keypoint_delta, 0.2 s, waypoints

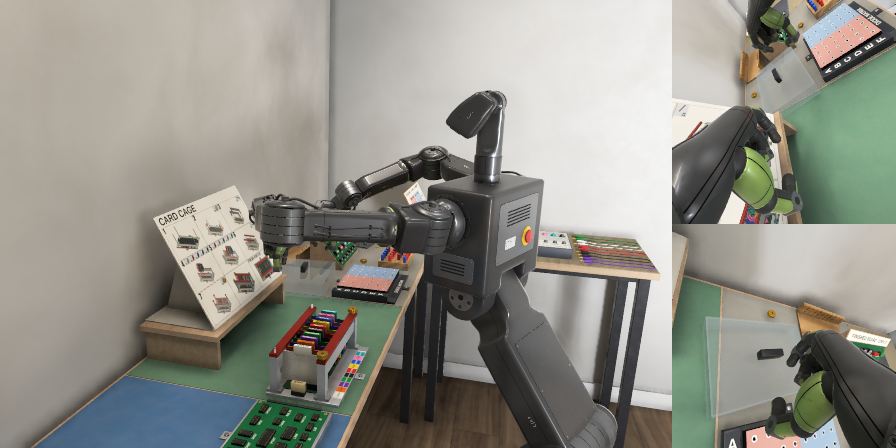R -37 563 1779, 0 100 -1, -67 1 75, 26, tips 16 18 107, 17 76 108, 7 43 74, -10 41 66, -21 39 60. L -142 543 1529, 0 100 0, -11 0 -99, 26, tips 16 -18 107, 16 -75 108, 6 -44 74, -10 -41 66, -21 -39 60. Base. Camera 702, 0 26 97, 100 -2 0

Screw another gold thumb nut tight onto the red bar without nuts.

R501499499502501497496501504t499500500m500500500r500500500l500500500 L500501500501499504500499495t501500500i500499499m500500500r500500500l500500500 B533464434
